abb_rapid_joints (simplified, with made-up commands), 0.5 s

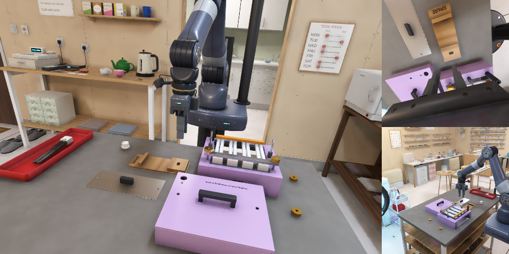R joints 6 37 87 0 57 84, 516 -43 1021, 0 1 -100, -100 -1 0, 34. Torso joints 591. Base. Camera 1094 84 1290, -91 -16 -39, -20 98 6
MoveAbsJ [5.6,36.9,86.5,0.5,56.9,83.8], v10, fine, tool0;
g_MoveTo 33.7;
Set_torso [590.8];
Set_base [0.0,0.0,0.0];

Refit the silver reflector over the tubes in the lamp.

MoveAbsJ [15.2,50.0,67.8,0.2,62.3,74.4], v300, fine, tool0;
